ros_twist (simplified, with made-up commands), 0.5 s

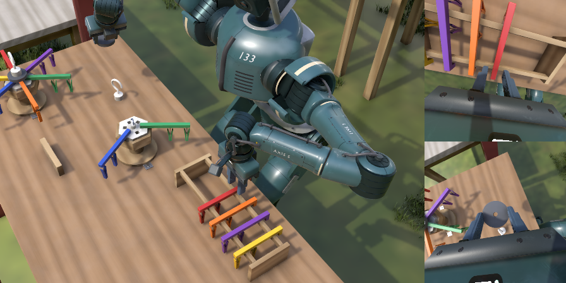R 346 -360 978, -9 -51 -85, -98 17 0, 52. L 301 270 875, 0 0 -100, -2 -100 0, 32. Base. Camera 809 874 1892, -39 -55 -74, -82 57 1

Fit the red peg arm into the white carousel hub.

right_twist: {linear: {x: 0.000, y: 0.000, z: 0.000}, angular: {x: 0.00, y: 0.00, z: 0.00}}
right_gripper: {position: 0.042}
left_twist: {linear: {x: 0.000, y: 0.001, z: -0.023}, angular: {x: 0.00, y: 0.00, z: 0.00}}
left_gripper: {position: 0.020}
cmd_vel: {linear: {x: 0.000, y: 0.000}, angular: {z: 0.000}}
